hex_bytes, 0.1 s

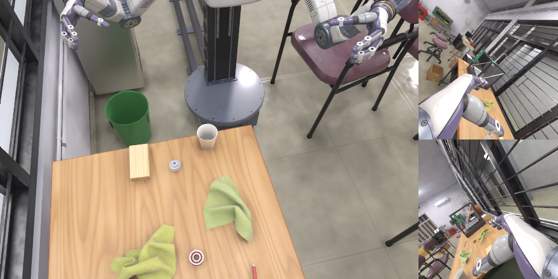R -356 668 801, 76 24 -60, -56 -20 -80, 96, tips 15 -12 123, 21 106 124, 4 106 125, -13 107 122, -28 104 102. L 331 566 659, -96 10 -25, -25 7 97, 96, tips 15 12 123, 21 -106 124, 4 -106 125, -13 -107 122, -28 -104 102. Base. Camera 1712, -1 85 53, 100 1 0

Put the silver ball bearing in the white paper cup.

800800800800800800000800800800800800800800800800800800800800800800800800800800800800000800800800800800800800800800800800800800800800945800800
